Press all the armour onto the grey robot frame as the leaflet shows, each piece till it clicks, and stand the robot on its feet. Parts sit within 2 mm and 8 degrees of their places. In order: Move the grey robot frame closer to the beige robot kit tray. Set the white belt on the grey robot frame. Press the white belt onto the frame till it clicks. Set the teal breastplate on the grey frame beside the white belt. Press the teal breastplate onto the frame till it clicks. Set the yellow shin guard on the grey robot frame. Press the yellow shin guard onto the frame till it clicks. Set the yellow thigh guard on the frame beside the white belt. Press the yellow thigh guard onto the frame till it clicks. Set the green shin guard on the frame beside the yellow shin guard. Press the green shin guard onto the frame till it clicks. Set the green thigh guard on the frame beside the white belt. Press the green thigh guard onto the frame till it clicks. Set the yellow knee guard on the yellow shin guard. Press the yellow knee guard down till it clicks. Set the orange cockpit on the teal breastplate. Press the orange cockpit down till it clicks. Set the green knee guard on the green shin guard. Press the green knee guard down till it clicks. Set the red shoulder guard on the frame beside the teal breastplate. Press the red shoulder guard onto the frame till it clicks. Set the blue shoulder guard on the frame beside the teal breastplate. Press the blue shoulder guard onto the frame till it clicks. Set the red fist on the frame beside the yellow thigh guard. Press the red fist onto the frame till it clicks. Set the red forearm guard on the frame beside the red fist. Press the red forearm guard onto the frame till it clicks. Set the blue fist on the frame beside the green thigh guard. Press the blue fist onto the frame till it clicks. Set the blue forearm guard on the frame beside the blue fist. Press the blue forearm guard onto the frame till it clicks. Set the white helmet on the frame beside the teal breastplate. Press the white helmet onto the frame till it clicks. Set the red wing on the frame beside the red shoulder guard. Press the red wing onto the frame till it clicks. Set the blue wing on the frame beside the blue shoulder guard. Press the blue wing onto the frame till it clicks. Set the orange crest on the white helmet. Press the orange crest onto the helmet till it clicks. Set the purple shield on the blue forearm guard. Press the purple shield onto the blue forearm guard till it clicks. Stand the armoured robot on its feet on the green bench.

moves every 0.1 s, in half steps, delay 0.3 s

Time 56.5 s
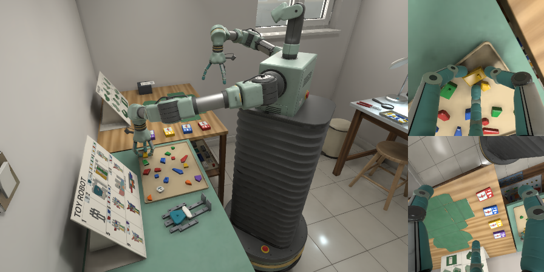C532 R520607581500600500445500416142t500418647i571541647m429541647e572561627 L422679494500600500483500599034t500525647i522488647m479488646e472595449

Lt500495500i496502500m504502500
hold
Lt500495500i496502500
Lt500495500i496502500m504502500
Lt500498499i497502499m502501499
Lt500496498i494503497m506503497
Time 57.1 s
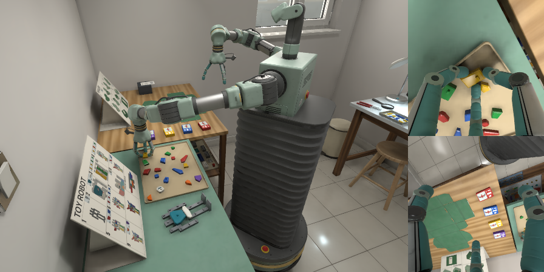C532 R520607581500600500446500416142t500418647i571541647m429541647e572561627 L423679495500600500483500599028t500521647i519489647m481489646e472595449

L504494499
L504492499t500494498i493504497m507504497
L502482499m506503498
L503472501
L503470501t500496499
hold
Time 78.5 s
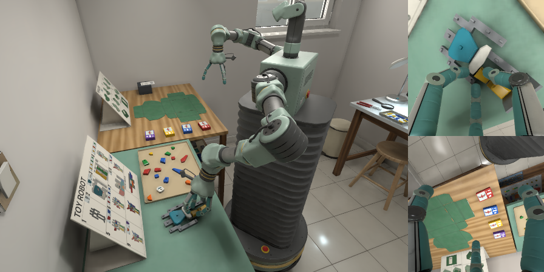C532 R520607581500600500445500416142t500418647i571541647m429541647e572560627 L491673397466592482488514598027t500521647i519490647m481489647e553576369

L503498501507502484500t500495500m505503499
L501498502510502477500t500495500m505503499
L501498502514502475500t500495500i496503500m505503500
L501498502513502473500t500495500i496503500m504503500
L503498501514502475500t500495500i496503500m504502500
L503500503513502473500t500495500i495502500m505503500e470492505
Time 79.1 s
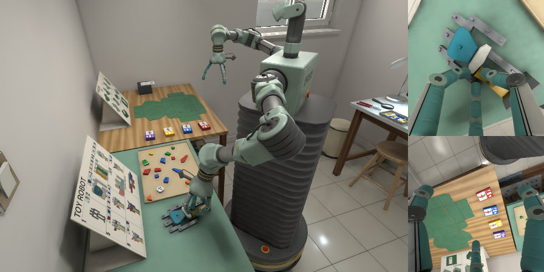C532 R520607581500600500446500416142t500418647i571541647m429541647e572560627 L491673397472595485489512599019t500517647i516491647m485491647e551574369

L503500503514502475500t500495500i495502500m505503500
L503500503513502473500t500495500i495502500
L504500505512502476500t500495500i495503500m505503500
L501504504508502482500t500496500i495503500m504503500
L503508503t500495498i494504497m506504497
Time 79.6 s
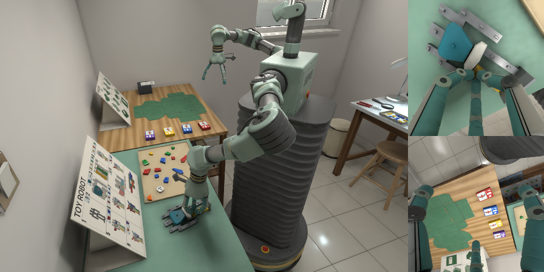C532 R520607581500600500446500416142t500418647i571541647m429541647e572561627 L492674397487599493492506599007t500510647i511494647m490494647e545571370

L503514501t500494497i494504496m507504496
L503518501t500494497i494504496m507504496
L503522501i494504497
L503526501t500485492i481511488m519511488
L502526499t500475484i470518475m530518475
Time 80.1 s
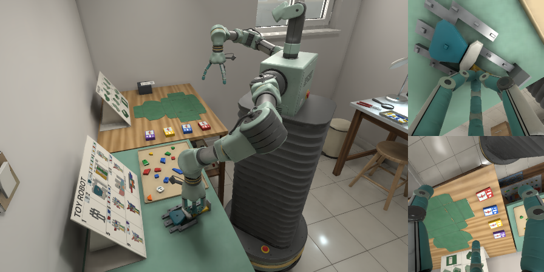C532 R520607581500600500446500416142t500418647i571541647m429541647e572561627 L492675398500600500493500600000t500507647i507496647m493496647e540571371

Lt500470478i465521466m535521466
L502516499
L501504497t500472479i466521467
L501490497
L501474497
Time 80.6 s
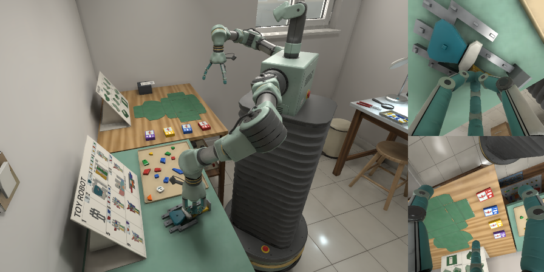C532 R521607582500600500446500416142t500418647i571541647m429541647e572561627 L492675398499600500493500600000t500504646i505496646m495496646e539571371

L502454499
L504440500m534521467e530482495
L507448502
L505468502
hold
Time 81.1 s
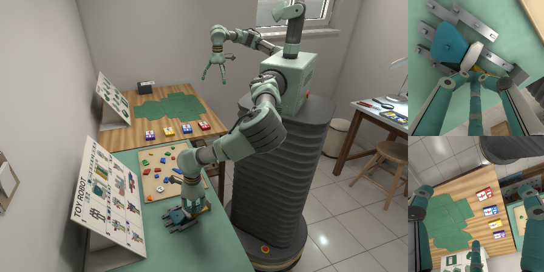C532 R520607581500600500445500416142t500418647i571541647m429541647e572561627 L492674398500600500494500600000t500504646i505496646m495496646e541570371

hold
hold
Lt500477484i472517475m529518475
L495492510500498500500t500481487i475515479m525515479
L481484529500496500500t500497494i491505491m509506491
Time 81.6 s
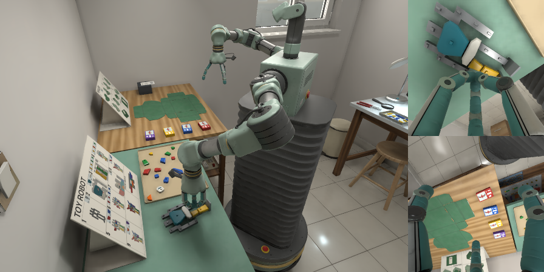C532 R520607581500600500445500416142t500418647i571541647m429541647e572561627 L492667398500600500494500600000t500504646i505496646m495496646e544568371

L457478555500492500500t500515499i510494499m490494499
L434480584500488500500t500521501i517490501m483489501
L417486606500484500500t500519502
L408492617500482500500t500511501m489493502
L404494623500480500500t500503500m495498500
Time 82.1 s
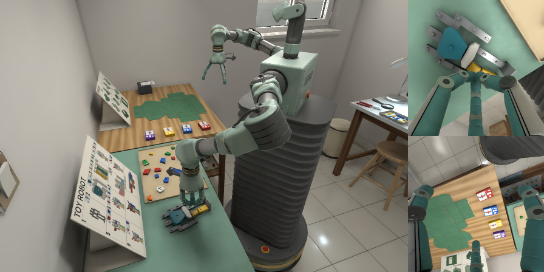C532 R521607581500600500446500416142t500418647i571541647m429541647e572561627 L491666400500600500492500600000t500506645i506496645m494496646e541569371

L404494623501478502500i501500500m499500500
L403496626501476502500t500499500m500501500
L402496624501474502500
R504498500 L402496624501474502500
L402496624500474500500t500499500m500501500e386542598
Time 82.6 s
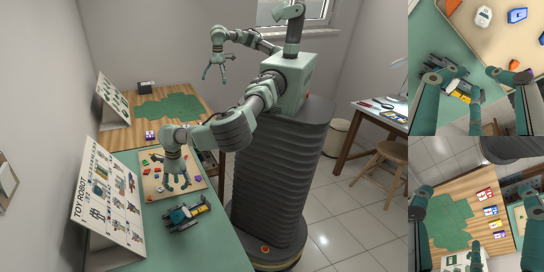C532 R520607581500600500446500416142t500418647i571541647m429541647e572561627 L472664422501600500480500598036t500526646i522486647m478486647e519576379

L402496624500474500500i499501500e391532607
L402496624500474500500e396530618
L402496624499476503500m501501500e404526623
L402498624499478503500
L408508622501478502500
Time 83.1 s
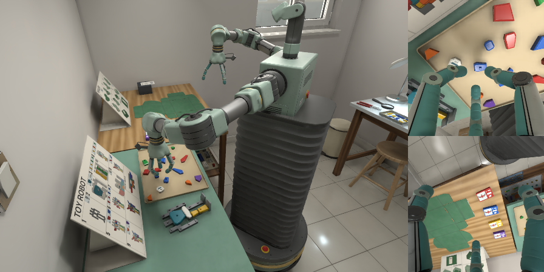C532 R520607581500600500445500416142t500418647i571541647m429541647e572561627 L454664444501600500465500594035t500525646i522487647m478487647e497585395

L412522616501480502500
L426534597501482502500
L449546567
L472542539499492503500
hold
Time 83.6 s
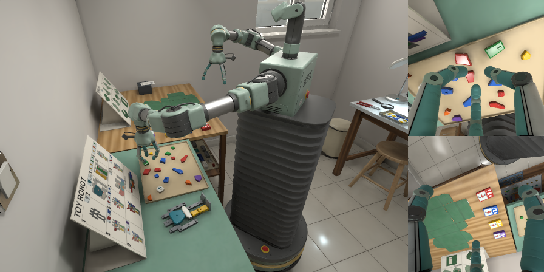C532 R520607581500600500445500416142t500418647i571541647m429541647e572561627 L432665470501600500449500586033t500525646i521488647m479488647e480590420

hold
hold
hold
hold
L503508501
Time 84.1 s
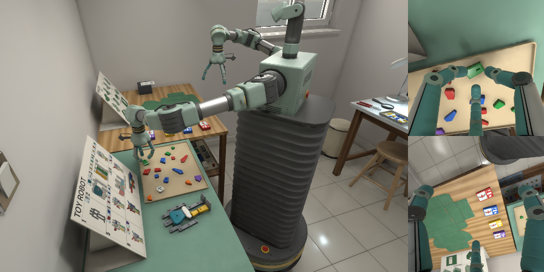C532 R520607581500600500446500416142t500418647i571541647m429541647e572561627 L425673479500600500444500583033t500525646i521488647m479488647e476595432

L503520501500502500500
L504528500
L504530500
L503524501
L503518501
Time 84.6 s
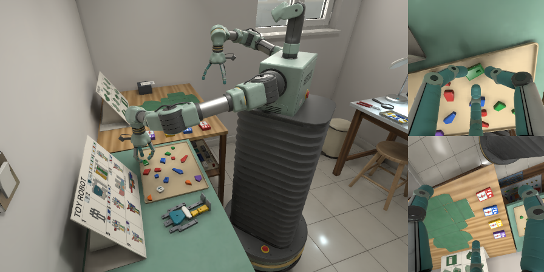C532 R520607581500600500445500416142t500418647i571541647m429541647e572561627 L425675479500600500444500583033t500525646i521488647m479488647e476596432

L503510501
hold
hold
hold
hold
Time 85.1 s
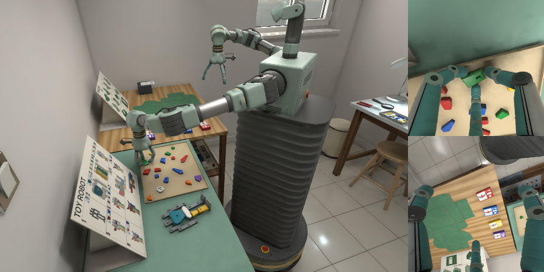C532 R520607581500600500446500416142t500418647i571541647m429541647e572561627 L425679479500600500445500583033t500525646i521488647m479488647e476598434

Lt500497501i496503500m504502500
Lt500496501i495503500m505503500
Lt500495500
Lt500494499i497502499m501500499
Lt500496499i495503498m504502498
Lt500495497i492505496m507504496
Lt500498498i493504497m508504497
